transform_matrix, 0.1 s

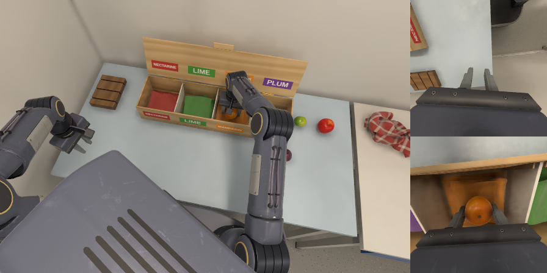R 628 -60 45, 0 0 -100, 0 100 0, 59. L 281 402 242, 0 -1 -100, -98 20 0, 26. Base. Camera 37 -58 1003, 42 8 -90, 19 -98 0
right matrix: -1.000 0.003 0.004 0.628 0.003 1.000 0.003 -0.060 -0.004 0.003 -1.000 0.045; gripper: 0.059
left matrix: -0.204 -0.979 0.001 0.281 -0.979 0.204 -0.007 0.402 0.007 -0.002 -1.000 0.242; gripper: 0.026
base: 0.000 0.000 0.000

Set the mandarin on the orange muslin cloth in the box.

right matrix: -1.000 0.003 0.004 0.627 0.003 1.000 0.003 -0.060 -0.004 0.003 -1.000 0.042; gripper: 0.057
left matrix: -0.204 -0.979 0.001 0.281 -0.979 0.204 -0.008 0.402 0.007 -0.002 -1.000 0.242
